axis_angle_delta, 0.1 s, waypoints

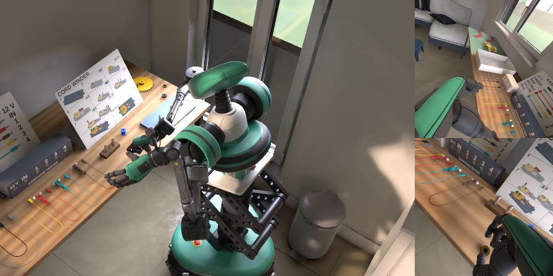R 380 224 25, -7 21 -97, 94 33 0, 19, tips 17 23 107, 17 71 108, 6 43 75, -10 40 66, -21 39 60. L 221 502 349, 85 -1 -53, 8 -99 15, 96, tips 15 12 123, 21 -106 124, 4 -106 125, -13 -107 122, -28 -104 102. Base. Camera -570 1242 1613, 36 -60 -72, -81 -58 8

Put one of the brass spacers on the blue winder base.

right position: 0.4 -0.6 -0.2; gripper: 1.9; thumb: 0.0 0.0 0.0; index: 0.0 0.0 0.0; middle: 0.0 0.0 -0.1; ring: 0.0 0.0 0.0; little: 0.0 0.0 0.0
left position: 0.0 0.0 0.1
base: 0.0 0.0 0.0
